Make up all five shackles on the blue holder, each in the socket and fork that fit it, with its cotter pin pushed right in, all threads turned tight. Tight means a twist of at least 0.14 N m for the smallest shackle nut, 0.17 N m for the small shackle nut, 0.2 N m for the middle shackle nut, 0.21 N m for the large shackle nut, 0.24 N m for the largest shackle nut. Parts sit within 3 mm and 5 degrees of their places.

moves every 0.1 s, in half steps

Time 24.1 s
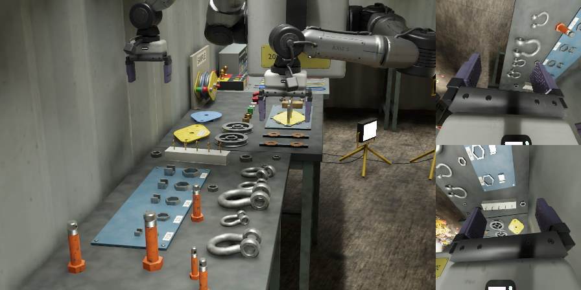C518 R445573636500600500401500517094e507474625 L534583564500600500401500517094e613547578

hold
R500496500 L500496500
R500488500e500488500 L500488500e500488500
R500476500e498474500 L500476500e500476500
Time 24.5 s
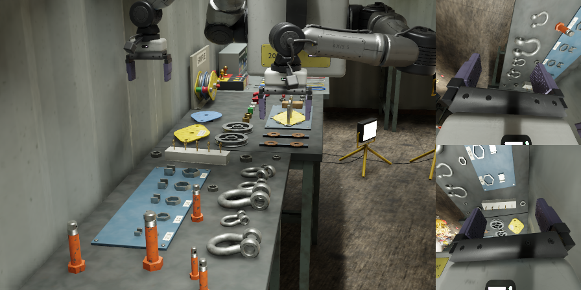C518 R445571636500600500401500517094e507473625 L534581564500600500401500517094e613546578

R500464500e496462499 L500464500e500464500
R500456500e500458500 L500456500e500456500
R500446500e507454504 L500446500e500450500
R500448500e507456504 L500448500e500452500
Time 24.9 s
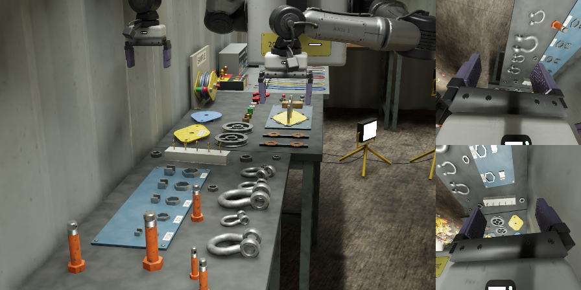C518 R445561636500600500401500517094e508464626 L534571564500600500401500517094e613537578

R500454500e504458501 L500454500e500456500
R500458500e500458500 L500458500e500458500
R500458500e500458500 L500458500e500458500
R500460500e498458500 L500460500e500460500
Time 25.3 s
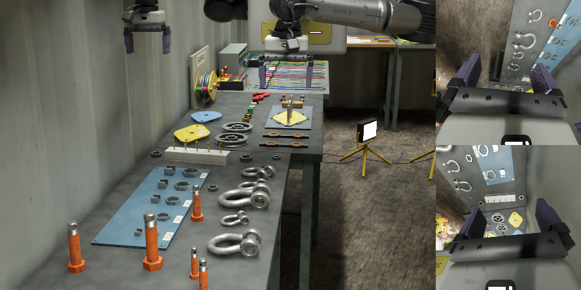C518 R445552636500600500401500517094e508455626 L534563564500600500401500517094e613528578

R500460500e498458500 L500460500e500460500
R500458500e498458500 L500458500e500458500
R500458500e500458500 L500458500e500458500
R500460500e500460500 L500460500e500458500
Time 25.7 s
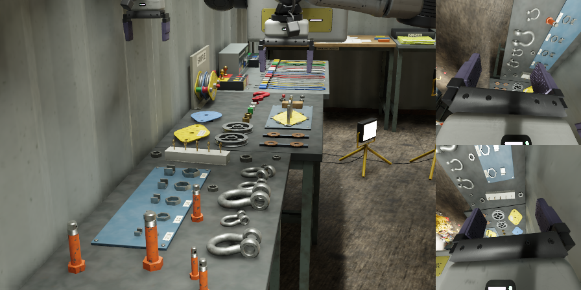C518 R445543636500600500401500517094e508446626 L534553564500600500401500517094e613519578

R500460500e500460500 L500460500e500460500
R500460498e500460500 L500460500e500460500
R500460498e498460500 L500460500e500460500
R500460500e498460500 L500460500e500460500
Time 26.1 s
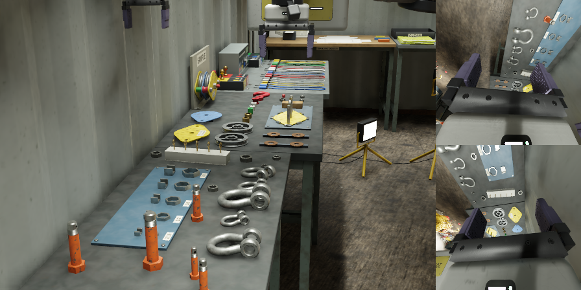C518 R445534635500600500401500517094e508438626 L534545564500600500401500517094e613510578

R500462500e498460498 L500460500e500460500
R500468500e493462496 L500468500e500464500
R500478500e491468496 L500480500e500472500
L500492500
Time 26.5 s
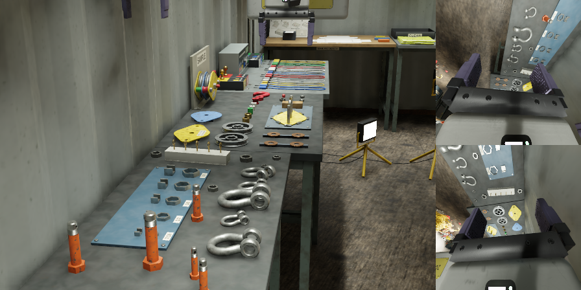C518 R445528635500600500401500517094e507430625 L534539564500600500401500517094e613503578

hold
hold
hold
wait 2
R500502500
